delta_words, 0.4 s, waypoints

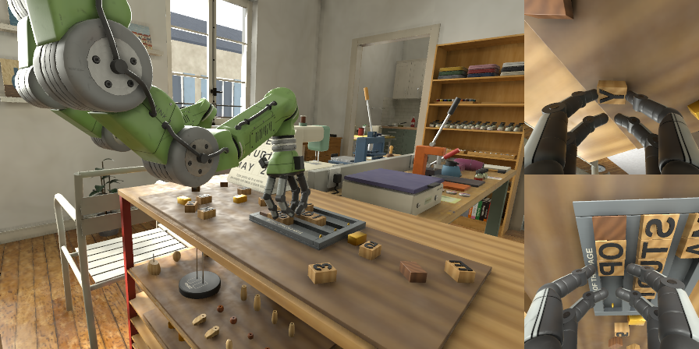R 74 233 683, 12 98 -13, 73 0 68, 43, tips 18 -30 147, 18 29 147, -18 13 142, -18 -13 142. L -244 250 1004, -17 98 -3, 16 0 -99, 35, tips 18 25 147, 18 -25 147, -18 -12 142, -18 12 142. Base. Camera 285, 1 20 98, 100 -3 0

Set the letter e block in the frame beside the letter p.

R right 20 up 18 near 15 ccw 3 tipleft 1 open 1t500500499i500501500m500516504r500484504 L right 10 up 30 near 6 cw 6 close 15t501483495i500522493m500507498r500493498 B500500500
